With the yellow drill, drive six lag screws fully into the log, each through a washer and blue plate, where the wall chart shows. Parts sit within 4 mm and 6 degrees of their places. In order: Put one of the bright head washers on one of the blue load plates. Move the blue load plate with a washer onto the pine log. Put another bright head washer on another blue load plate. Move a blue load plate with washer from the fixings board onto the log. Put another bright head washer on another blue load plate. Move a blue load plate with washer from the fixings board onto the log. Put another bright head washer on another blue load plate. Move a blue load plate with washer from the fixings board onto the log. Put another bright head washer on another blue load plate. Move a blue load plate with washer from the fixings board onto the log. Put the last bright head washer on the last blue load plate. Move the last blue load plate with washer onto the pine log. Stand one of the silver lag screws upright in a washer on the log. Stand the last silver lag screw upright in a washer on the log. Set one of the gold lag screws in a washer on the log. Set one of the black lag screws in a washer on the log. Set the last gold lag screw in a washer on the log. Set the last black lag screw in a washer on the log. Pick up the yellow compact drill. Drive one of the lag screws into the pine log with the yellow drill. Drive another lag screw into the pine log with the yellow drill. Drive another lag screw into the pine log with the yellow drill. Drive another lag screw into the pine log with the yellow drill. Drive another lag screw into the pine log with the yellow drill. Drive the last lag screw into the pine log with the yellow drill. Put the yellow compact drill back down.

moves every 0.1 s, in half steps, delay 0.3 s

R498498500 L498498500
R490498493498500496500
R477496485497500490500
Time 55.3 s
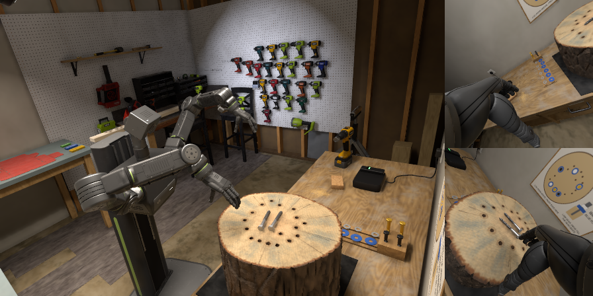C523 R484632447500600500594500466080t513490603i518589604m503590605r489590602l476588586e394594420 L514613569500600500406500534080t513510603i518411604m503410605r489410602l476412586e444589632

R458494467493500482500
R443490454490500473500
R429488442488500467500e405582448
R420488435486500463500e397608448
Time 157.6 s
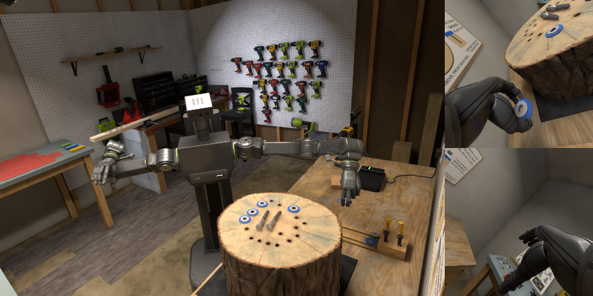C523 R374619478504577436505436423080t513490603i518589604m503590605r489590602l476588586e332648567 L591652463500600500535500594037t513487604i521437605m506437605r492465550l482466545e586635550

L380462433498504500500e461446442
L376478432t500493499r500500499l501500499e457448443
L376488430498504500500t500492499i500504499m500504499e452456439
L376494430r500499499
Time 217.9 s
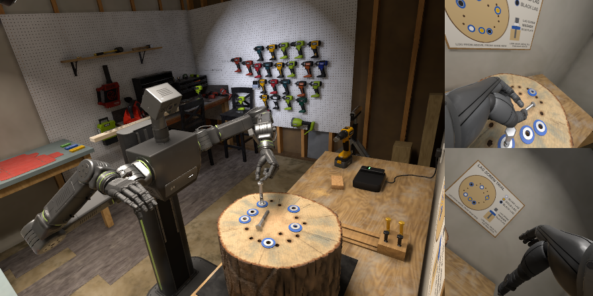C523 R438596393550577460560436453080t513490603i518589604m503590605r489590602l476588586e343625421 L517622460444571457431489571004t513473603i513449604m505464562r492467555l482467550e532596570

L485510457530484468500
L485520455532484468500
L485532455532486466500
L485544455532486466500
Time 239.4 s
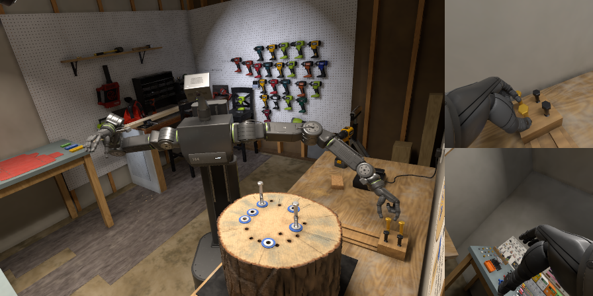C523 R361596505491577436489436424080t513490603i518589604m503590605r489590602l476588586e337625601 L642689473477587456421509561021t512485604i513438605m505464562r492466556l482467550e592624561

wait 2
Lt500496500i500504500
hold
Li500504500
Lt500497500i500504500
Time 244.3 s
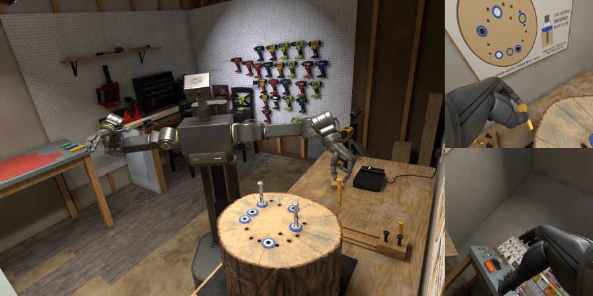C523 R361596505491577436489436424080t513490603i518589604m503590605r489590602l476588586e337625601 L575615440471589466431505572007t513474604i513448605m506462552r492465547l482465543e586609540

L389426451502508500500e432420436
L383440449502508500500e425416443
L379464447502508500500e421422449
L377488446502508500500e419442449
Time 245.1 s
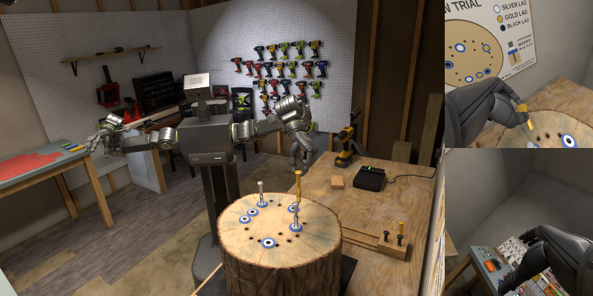C523 R360596505491577436489436424080t513490603i518589604m503590605r489590602l476588586e337625601 L539598423468590472437502578007t513474604i513448605m506462552r492465547l482465543e567588521

L430564470
L449550479500504500500
L471530488
hold
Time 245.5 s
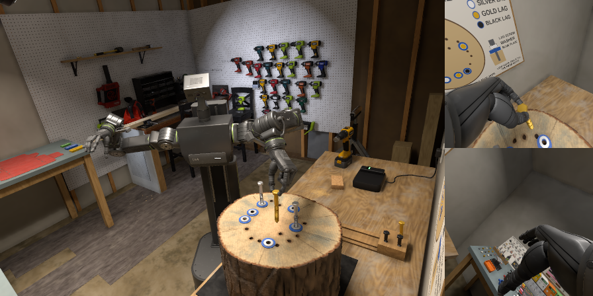C523 R360596505491577437489436424080t513490603i518589604m503590605r489590602l476588586e337625601 L522608415467591474440501580007t513474604i513448605m506462552r492465547l482465543e557589512

hold
L502500504500500502500
hold
hold
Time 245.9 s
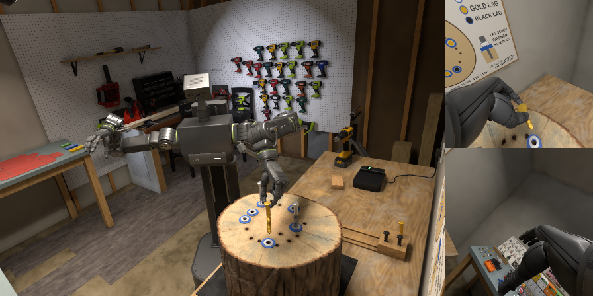C523 R360596505491577436489436424080t513490603i518589604m503590605r489590602l476588586e337625601 L517613412466591475441501581007t513474604i513448605m506462552r492465547l482465543e553591509

L500498502
hold
L500506506
L499520514e512502505
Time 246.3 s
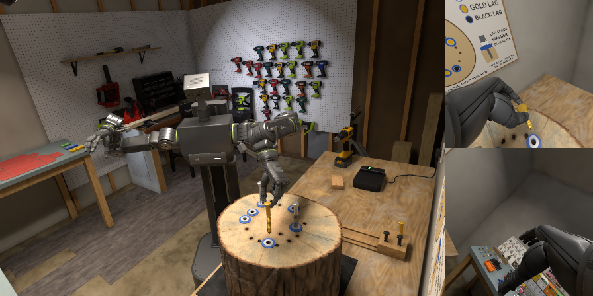C523 R360596505491577436489436424080t513490603i518589604m503590605r489590602l476588586e337625601 L517613412466590475441500581007t513474604i513448605m506462552r492465547l482465543e553591509

L497536522498500498500e521508509
L496544526e525510512
L496546526e523514509
L497540520498500500500e518512507
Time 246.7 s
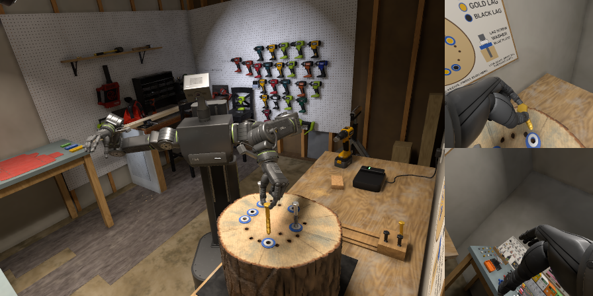C523 R360596505491577436489436424080t513490603i518589604m503590605r489590602l476588586e337625601 L516615413466590475441501581007t513474604i513448605m506462552r492465547l482465543e554591509

L499532514
L500522508
L500516506
L500516504
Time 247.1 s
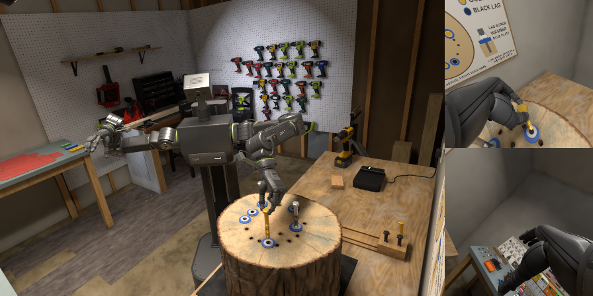C523 R360596505491577436489436424080t513490603i518589604m503590605r489590602l476588586e337625601 L515623417467590473441502581007t513474604i513448605m506462552r492465547l482465543e558593511

L500514504
L500514504
L500514504
L500514504
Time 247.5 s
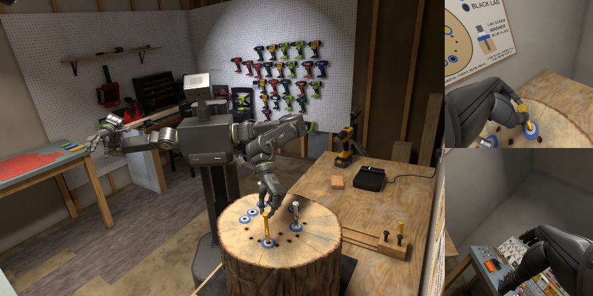C523 R360596505491577436489436424080t513490603i518589604m503590605r489590602l476588586e337625601 L515627417467590473441502581007t513474604i513448605m506462552r492465547l482465543e559595511

L500512504
hold
L502502502
hold
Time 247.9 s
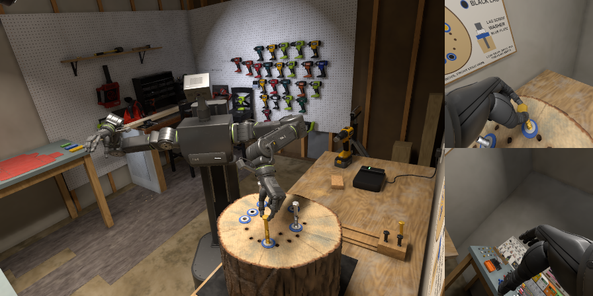C523 R360596505491577436489436424080t513490603i518589604m503590605r489590602l476588586e337625601 L515629417467590473441502581007t513474604i513448605m506462552r492465547l482465543e559595511

hold
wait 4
Lt500489497i502511497r499499499
hold
hold
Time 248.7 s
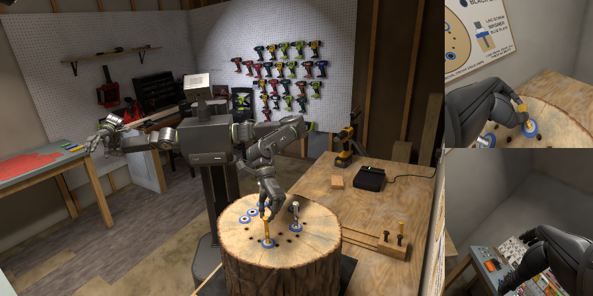C523 R360596505491577436489436424080t513490603i518589604m503590605r489590602l476588586e337625601 L515630417467590473441502581007t513474604i513448605m506462552r492465547l482465543e560596511

hold
Lt501492498i501509498
Lt500497499i500503499
Lt500501500i500499500
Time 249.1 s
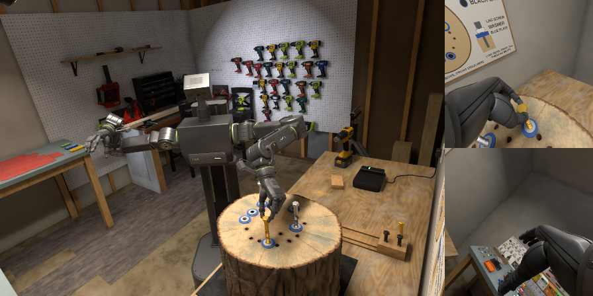C523 R360596505491577436489436424080t513490603i518589604m503590605r489590602l476588586e337625601 L515630417467590473441502581007t512474604i513447605m506462552r491464547l482465543e560596511

Lt500501500i500499500
Lt500502500i500498500
Lt500502500i500498500
Lt500506500i500495499m500500502r500501501l500500501
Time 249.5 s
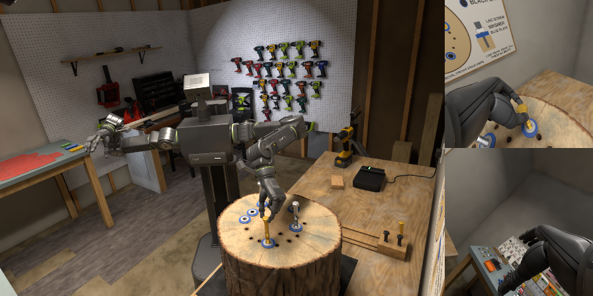C523 R360596505491577436489436424080t513490603i518589604m503590605r489590602l476588586e337625601 L515630417467590473441502581009t511476604i513446606m506462552r491464547l482465543e560596511

Lt501507500i500492499m500501505l500500502
Li500494500m500502506r500502505l500501503
Lm500501506r500501504l501502505
Lm500500505
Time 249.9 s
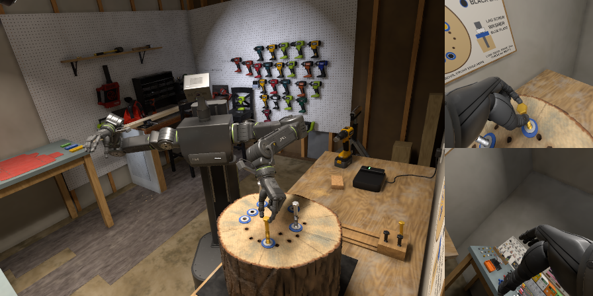C523 R360596505491577436489436424080t513490603i518589604m503590605r489590602l476588586e337625601 L515629418467590473441502581016t512480604i513441605m506463554r491465548l481465544e560596511

Lr500500502l500500502
Lr500500502l500500501
Lm500500501l500500501
Lr500500502
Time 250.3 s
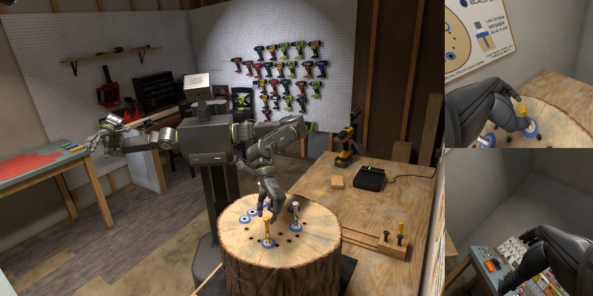C523 R360596505491577436489436424080t513490603i518589604m503590605r489590602l476588586e337625601 L515629418467590473441502581020t512483604i513437605m506464561r491466552l482467548e560596511

Ll501500501
Lr500500502
L502488502
L504466502
L515446509
L541432519
L572438530500498500500
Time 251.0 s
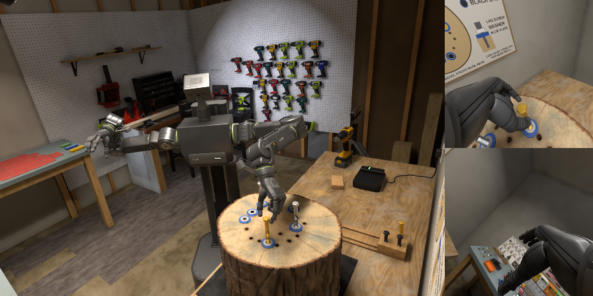C523 R360596505491577436489436424080t513490603i518589604m503590605r489590602l476588586e337625601 L515629417467590473441502581020t512484604i513437605m506464562r491466555l482467550e560596511

L604460540500496500500e561498552
L621482547500494500500e572510563
L631498552500492500500e576522569
L633512554500488500500e572534567
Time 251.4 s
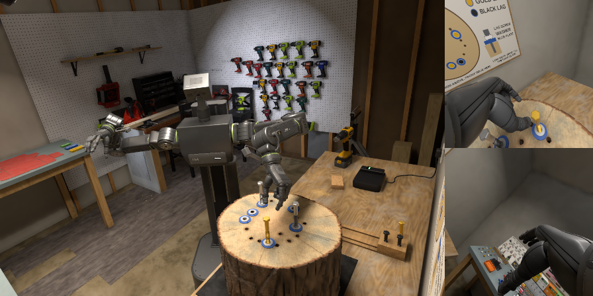C523 R360596505491577436489436424080t513490603i518589604m503590605r489590602l476588586e337625601 L524618421467590473440502580020t512484604i513437605m506464562r491466555l482467550e565594516

L631522552500484500500e566538568
L627534552500478502500e560538570
L623546552500472502500e552542565
L619560549500468502500
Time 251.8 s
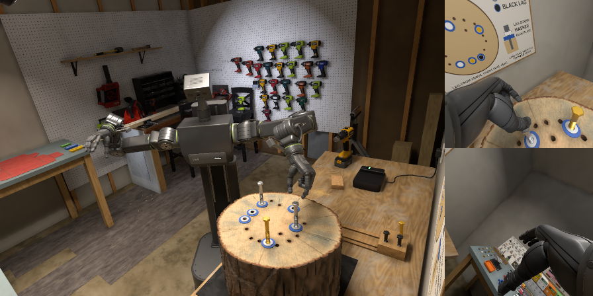C523 R360596505491577436489436424080t513490603i518589604m503590605r489590602l476588586e337625601 L543619429468590471436503577020t512484604i513437605m506464562r491466555l482467550e575596525

L613570547500464500500
L609580545500460500500
L603586544500456502500
L599590544500454502500
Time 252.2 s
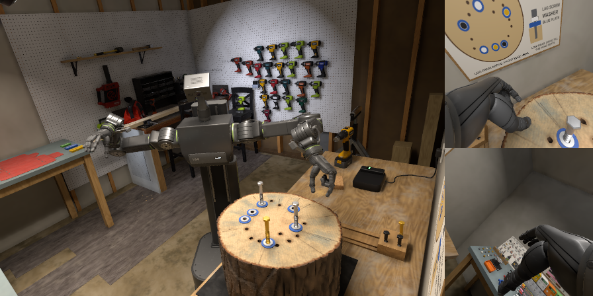C523 R361596505491577436489436424080t513490603i518589604m503590605r489590602l476588586e337625601 L566628438473590465423502564020t512484604i513437605m506464562r491466555l482467550e586606539

L597590544498452502500
L598590542498452500500
L598592542498452500500
L598592542500452500500
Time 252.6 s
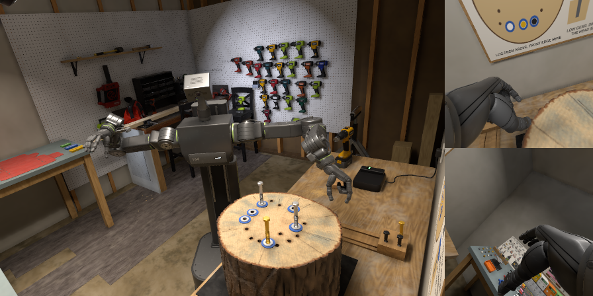C523 R361596505491577436489436424080t513490603i518589604m503590605r489590602l476588586e337625601 L584643445482589458409501542020t512484604i513437605m506464562r491466555l482467550e589613547

L598592542500452502500
L598592542500452502500
L598592542498454502500
L598592540498454500500
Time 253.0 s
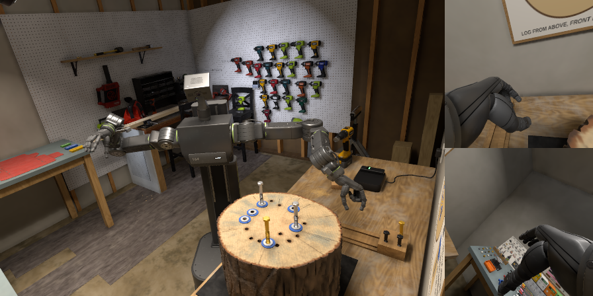C523 R361596505491577436489436424080t513490603i518589604m503590605r489590602l476588586e337625601 L600659452493589454401501516020t512484604i513437605m506464562r491466555l482467550e591616551

L598592542498452500500
L594588540500454500500
L590582538500456500500
L576570531500462500500
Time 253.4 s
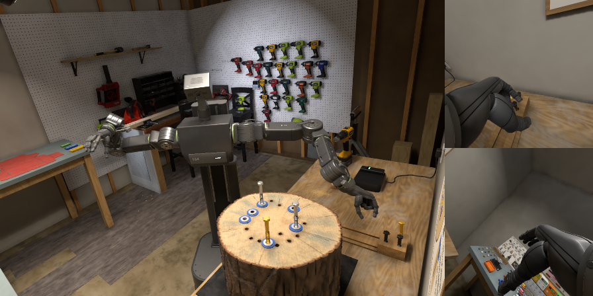C523 R361596505491577436489436424080t513490603i518589604m503590605r489590602l476588586e337625601 L617674459505588453401500489020t512484604i513437605m506464562r491466555l482467550e591618551

L561554526498470500500
L539536518498480500500
L521518511
hold
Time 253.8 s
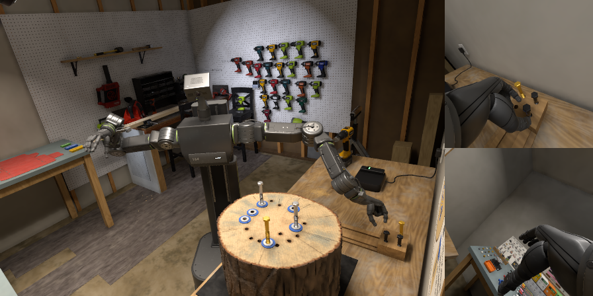C523 R361596505491577436489436424080t513490603i518589604m503590605r489590602l476588586e337625601 L631687464515588455406499467020t512484604i513437605m506464562r491466555l482467550e589619545

hold
hold
hold
hold
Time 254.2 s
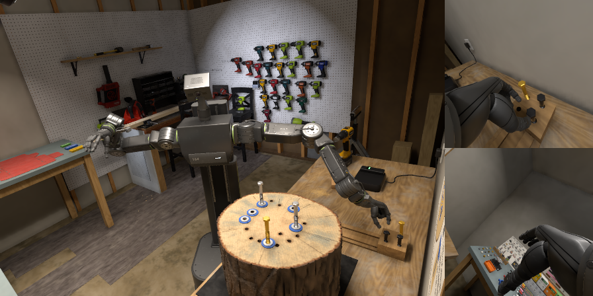C523 R361596505491577436489436424080t513490603i518589604m503590605r489590602l476588586e337625601 L633690466517588455407499463020t512484604i513437605m506464562r491466555l482467550e588620543

L498498500
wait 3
L500510496
L503520488
L503526486
L503524486502498498500
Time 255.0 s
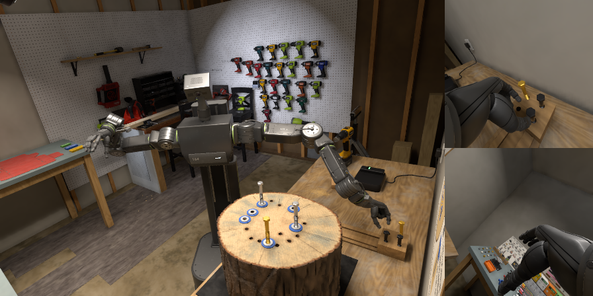C523 R361596505491577436489436424080t513490603i518589604m503590605r489590602l476588586e337625601 L633690465517588455407499463020t512484604i513437605m506464562r491466555l482467550e588620543

L503520488
L503518490
hold
hold
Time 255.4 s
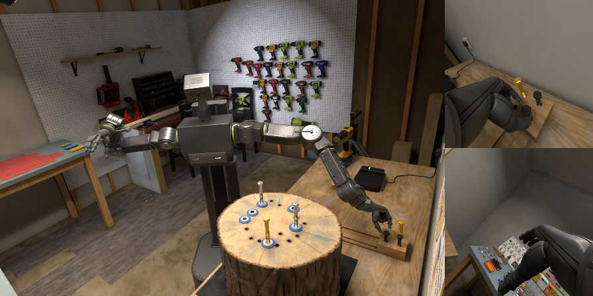C523 R361596505491577436489436424080t513490603i518589604m503590605r489590602l476588586e337625601 L634694463517588456407500463020t512484604i513437605m506464562r491466555l482467550e585621537

hold
hold
Lt500498500i499503500
Lt500496500i499505500
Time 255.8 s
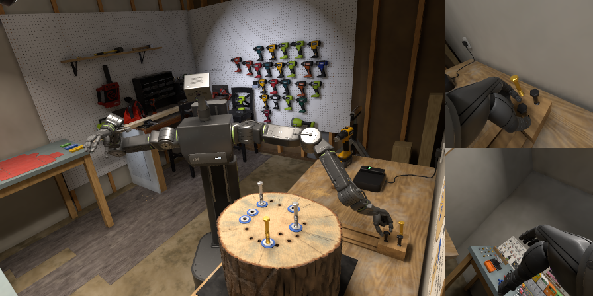C523 R361596505491577436489436424080t513490603i518589604m503590605r489590602l476588586e337625601 L634696462518588456407500462020t512484604i513437605m506464562r491466555l482467550e584622536

Lt500496500i500505500
Lt500496500i500506500
Lt500497500i500506500
Lt500497500i500506500
Lt500497500i501506500
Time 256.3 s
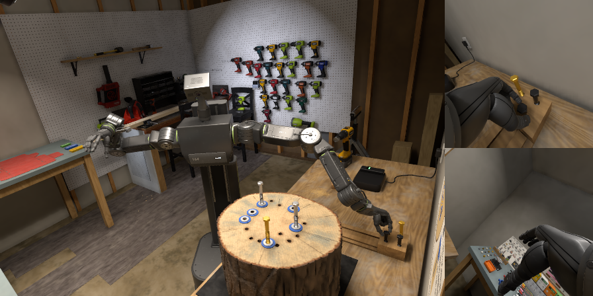C523 R361596505491577436489436424080t513490603i518589604m503590605r489590602l476588586e337625601 L634696462518588456407500462015t512480604i512442605m506464562r491466555l482467550e584622536

Lt500496500i501506500
Lt500501500i500502499
Lt501496499i501506498
Lt501491498i501509497m500500498r500500498l500500498
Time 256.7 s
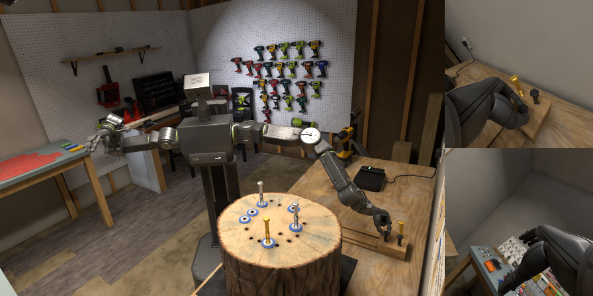C523 R361596505491577436489436424080t513490603i518589604m503590605r489590602l476588586e337625601 L634696462518588456407500462009t513477604i513448606m506464562r491466555l482467550e584622536

Lt501487496i502511496m500500497
Lr500500498
Lt501487496i502512496m500500497r500500498l501500498
Lt501488497m500500497r500500498
